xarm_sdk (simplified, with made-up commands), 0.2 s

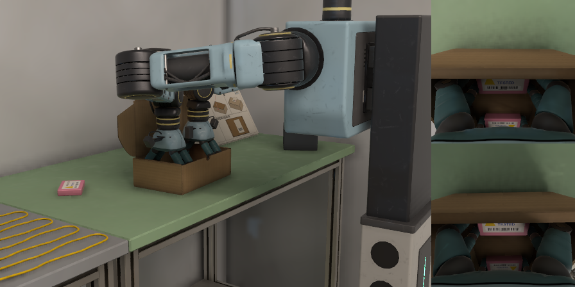R 469 -84 20, 0 0 -100, -100 -1 0, 83, tips 19 -49 131, 19 50 131, -19 50 132, -19 -49 132. L 467 54 18, 0 1 -100, 100 1 0, 83, tips 18 49 131, 19 -50 132, -19 -50 132, -19 50 132. Base. Camera -431 1225 417, 53 -82 -20, -84 -54 0
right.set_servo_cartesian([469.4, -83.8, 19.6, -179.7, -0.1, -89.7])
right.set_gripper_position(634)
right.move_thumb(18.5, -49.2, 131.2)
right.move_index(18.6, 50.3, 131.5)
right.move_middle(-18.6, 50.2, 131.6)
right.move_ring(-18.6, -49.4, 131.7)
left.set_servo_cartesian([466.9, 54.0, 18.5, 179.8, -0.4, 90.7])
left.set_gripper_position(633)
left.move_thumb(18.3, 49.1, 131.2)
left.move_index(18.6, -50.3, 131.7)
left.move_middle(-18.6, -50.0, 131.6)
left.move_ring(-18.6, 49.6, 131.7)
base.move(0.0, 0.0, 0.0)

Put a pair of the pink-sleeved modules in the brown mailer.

right.set_servo_cartesian([470.0, -83.8, 19.0, -180.0, -0.3, -89.7])
right.set_gripper_position(523)
right.move_thumb(18.5, -39.2, 132.2)
right.move_index(18.6, 35.3, 132.5)
right.move_middle(-18.6, 35.2, 132.6)
right.move_ring(-18.6, -34.4, 132.7)
left.set_servo_cartesian([467.6, 53.9, 17.9, 179.9, -0.4, 90.7])
left.set_gripper_position(519)
left.move_thumb(18.3, 39.1, 132.2)
left.move_index(18.6, -35.3, 132.7)
left.move_middle(-18.6, -34.0, 132.6)
left.move_ring(-18.6, 34.6, 132.7)
base.move(0.1, 0.0, 0.0)
